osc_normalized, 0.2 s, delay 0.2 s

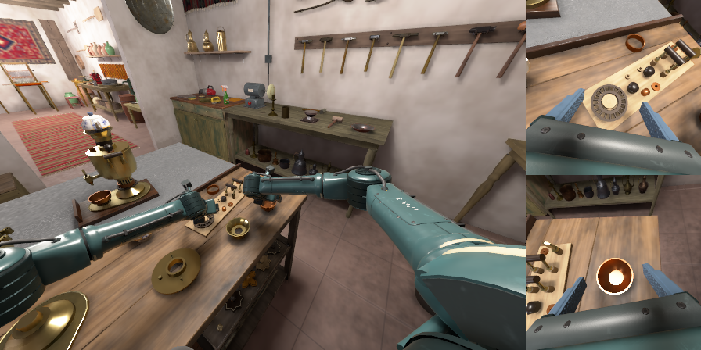R 624 -265 78, 50 -44 -75, -67 -74 0, 100. L 640 -5 75, 66 -6 -75, -9 -100 0, 98. Base. Head -23 33. Camera 112 -35 555, 77 -32 -55, -38 -92 0

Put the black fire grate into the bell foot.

[0.000, 0.000, 0.000, 0.000, 0.000, 0.000, -0.82, 0.000, -0.001, -0.003, 0.000, 0.000, 0.000, -0.78, 0.000, 0.000, 0.000, 0.000, 0.000]
